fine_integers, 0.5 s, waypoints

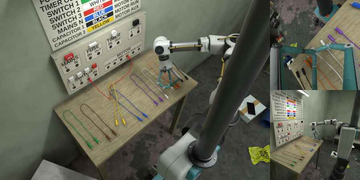R 387 -376 51, -51 7 -86, 85 20 -49, 6, tips 0 -4 163, 10 4 168, -12 4 167. Base. Camera -17 295 1036, 44 -41 -80, -66 -75 1
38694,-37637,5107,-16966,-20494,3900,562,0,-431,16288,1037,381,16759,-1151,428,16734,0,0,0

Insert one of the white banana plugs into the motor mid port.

43396,-35605,9092,-4767,-26520,335,0,0,-169,16210,-140,-10,16058,-114,11,16123,-6,-8,-1
